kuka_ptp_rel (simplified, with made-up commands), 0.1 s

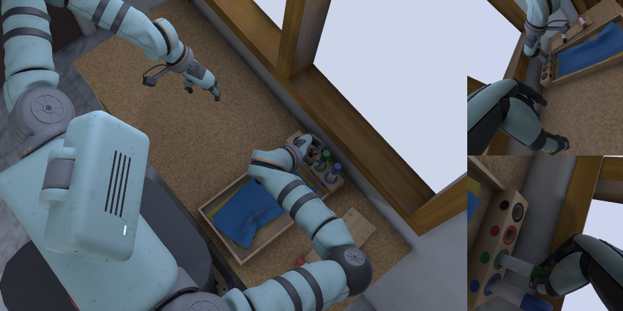R joints 72 33 -88 101 40 -101 74, 532 -84 118, 48 -60 -64, 77 64 -3, 7, tips 13 25 104, 13 53 106, 5 38 53. L joints 69 85 -83 128 84 -35 16, 396 205 173, 0 0 -100, -55 84 0, 37, tips 12 -6 105, 13 -73 106, 5 -36 62. Torso joints 258. Base. Camera 95 -282 1352, 21 26 -94, 78 -63 0

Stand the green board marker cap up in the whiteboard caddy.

R: PTP_REL {A1 -0.06, A2 0.10, A3 -0.07, A4 -0.03, A5 -0.16, A6 0.19, A7 -0.03}
R: GRIP(0.0)
